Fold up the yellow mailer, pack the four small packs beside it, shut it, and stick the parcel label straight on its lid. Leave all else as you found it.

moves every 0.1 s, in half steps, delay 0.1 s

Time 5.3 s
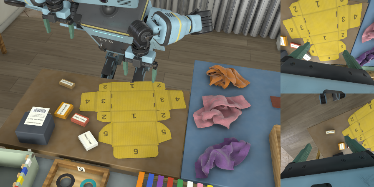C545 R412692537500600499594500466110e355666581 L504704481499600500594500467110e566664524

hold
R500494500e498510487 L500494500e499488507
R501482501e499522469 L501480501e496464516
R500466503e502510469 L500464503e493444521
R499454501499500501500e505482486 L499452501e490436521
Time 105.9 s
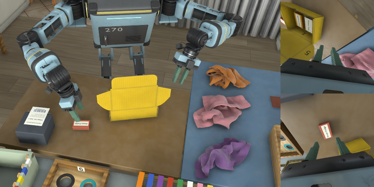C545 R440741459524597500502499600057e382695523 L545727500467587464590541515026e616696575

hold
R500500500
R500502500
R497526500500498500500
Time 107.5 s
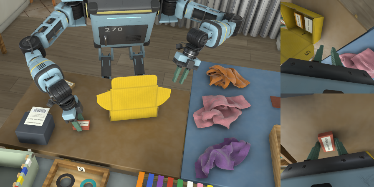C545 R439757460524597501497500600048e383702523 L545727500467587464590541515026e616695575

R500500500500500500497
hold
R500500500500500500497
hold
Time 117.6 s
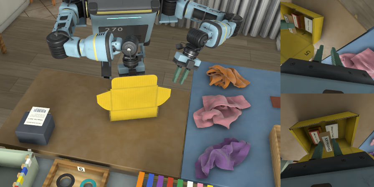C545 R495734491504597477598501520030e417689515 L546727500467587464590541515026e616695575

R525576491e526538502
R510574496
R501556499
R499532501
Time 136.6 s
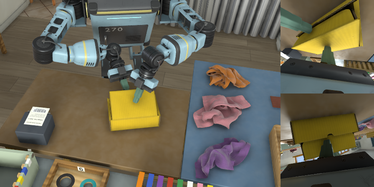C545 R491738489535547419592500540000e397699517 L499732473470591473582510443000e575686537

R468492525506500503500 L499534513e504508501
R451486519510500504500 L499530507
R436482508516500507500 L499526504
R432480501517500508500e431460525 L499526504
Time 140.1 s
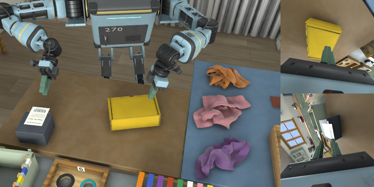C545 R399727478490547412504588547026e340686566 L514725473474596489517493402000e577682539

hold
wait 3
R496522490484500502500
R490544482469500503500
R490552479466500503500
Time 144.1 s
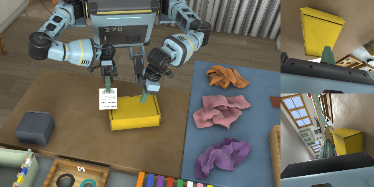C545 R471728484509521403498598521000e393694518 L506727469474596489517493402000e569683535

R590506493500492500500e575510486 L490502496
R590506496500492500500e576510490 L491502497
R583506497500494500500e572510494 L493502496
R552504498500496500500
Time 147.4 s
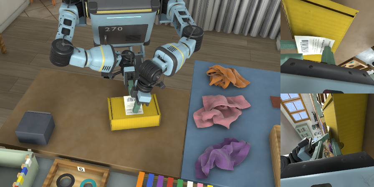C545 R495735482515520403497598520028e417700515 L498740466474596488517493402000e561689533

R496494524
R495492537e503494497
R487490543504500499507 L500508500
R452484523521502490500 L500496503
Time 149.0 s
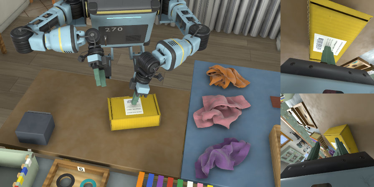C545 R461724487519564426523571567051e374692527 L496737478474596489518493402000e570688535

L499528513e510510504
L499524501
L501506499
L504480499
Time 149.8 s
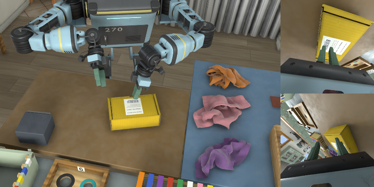C545 R461724487519564425523571567051e374692526 L500733484474596488518493402017e576685538

L598456511501500501519e566476538
L598456511
L589460511
L554476508
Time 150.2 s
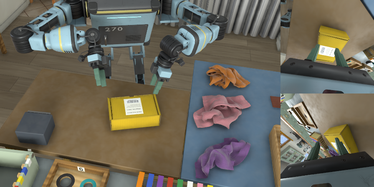C545 R462723487519564425523571567051e374691527 L521723486473596489518493402050e591681546

hold
hold
L499500499
hold
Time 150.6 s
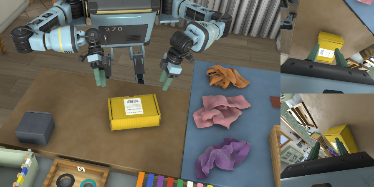C545 R461724487518564426523571567051e374691527 L528720487473596489518493402050e595681550

hold
hold
R501500501
hold
hold
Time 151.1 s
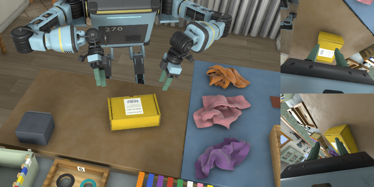C545 R461724487518564425523571567051e375691526 L528720487473596489518494402050e595681550

hold
hold
hold
hold
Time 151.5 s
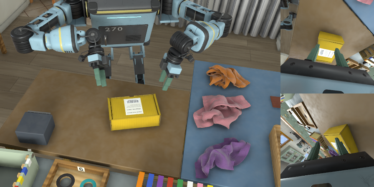C545 R462724487518564425523571567051e375691526 L528720487473596489518494402050e595681550

hold
hold
hold
hold
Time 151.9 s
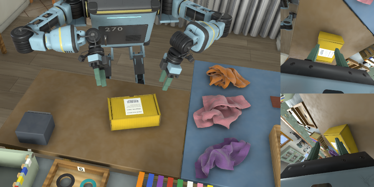C545 R462724487518564425523571567051e375691526 L528720487473596489518494402050e595681550

done
